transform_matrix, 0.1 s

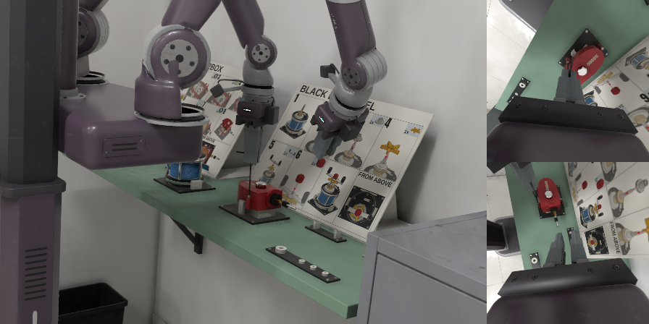R 406 -210 190, 21 57 -79, 97 -6 22, 16. L 351 -52 140, 0 1 -100, 87 49 0, 2. Base. Camera -615 -1272 511, 59 77 -24, 80 -59 8
right matrix: -0.073 0.974 0.213 0.406 0.821 -0.062 0.568 -0.210 0.567 0.217 -0.795 0.190; gripper: 0.016
left matrix: -0.494 0.869 0.000 0.351 0.869 0.494 0.007 -0.052 0.006 0.003 -1.000 0.140; gripper: 0.002
base: 0.000 0.000 0.000

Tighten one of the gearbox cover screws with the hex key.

right matrix: -0.074 0.974 0.213 0.406 0.821 -0.062 0.568 -0.210 0.567 0.217 -0.795 0.190
left matrix: -0.046 0.999 0.002 0.351 0.999 0.046 0.007 -0.052 0.007 0.002 -1.000 0.139; gripper: 0.000
